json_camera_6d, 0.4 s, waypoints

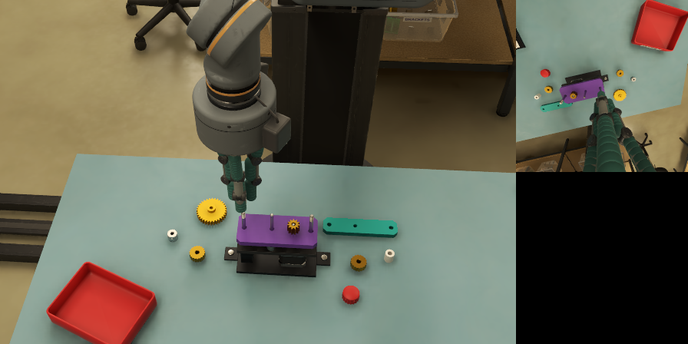R -23 34 903, 3 65 76, -90 34 -26, 13. Base. Camera 857, -2 -65 -76
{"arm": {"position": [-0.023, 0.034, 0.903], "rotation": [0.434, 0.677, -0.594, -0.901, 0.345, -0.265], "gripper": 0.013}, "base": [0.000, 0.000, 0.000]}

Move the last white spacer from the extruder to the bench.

{"arm": {"position": [-0.082, 0.004, 0.930], "rotation": [0.433, 0.680, -0.592, -0.901, 0.346, -0.261], "gripper": 0.009}, "base": [0.000, 0.000, 0.000]}
